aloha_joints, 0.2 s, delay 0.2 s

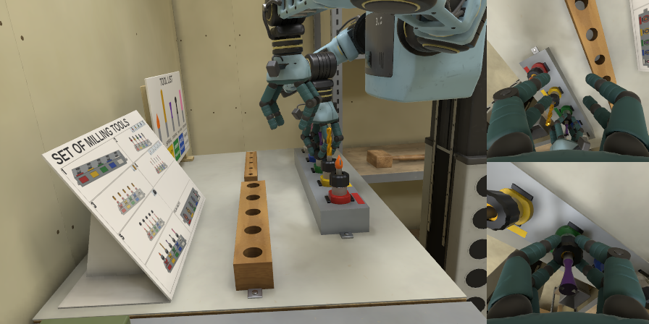R joints 61 26 -85 134 66 -102 160, 248 -31 113, -1 0 -100, 57 -82 -1, 17, tips 19 -16 130, 19 17 130, -19 17 130, -19 -17 130. L joints 108 56 -97 132 103 -89 -130, 344 158 236, 0 0 -100, 90 -44 0, 46, tips 18 31 131, 19 -31 131, -19 -31 130, -19 31 131. Torso joints 716. Base. Camera 406 880 376, 6 -95 -29, -100 -3 -9
[1.891, 0.970, -1.699, 2.311, 1.793, -1.550, -2.267, 0.41, 0.018, 0.031, 0.131, 0.019, -0.031, 0.131, -0.019, -0.031, 0.130, -0.019, 0.031, 0.131, 1.071, 0.447, -1.484, 2.343, 1.150, -1.776, 2.798, 0.15, 0.019, -0.016, 0.130, 0.019, 0.017, 0.130, -0.019, 0.017, 0.130, -0.019, -0.017, 0.130, 0.716, 0.000, 0.000, 0.000]

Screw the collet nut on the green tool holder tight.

[1.891, 0.970, -1.699, 2.312, 1.793, -1.549, -2.266, 0.41, 0.019, 0.031, 0.130, 0.019, -0.031, 0.131, -0.019, -0.032, 0.130, -0.019, 0.031, 0.131, 1.074, 0.447, -1.485, 2.344, 1.154, -1.777, 2.781, 0.13, 0.019, -0.017, 0.130, 0.019, 0.017, 0.130, -0.019, 0.019, 0.130, -0.019, -0.017, 0.130, 0.716, 0.000, 0.000, 0.000]
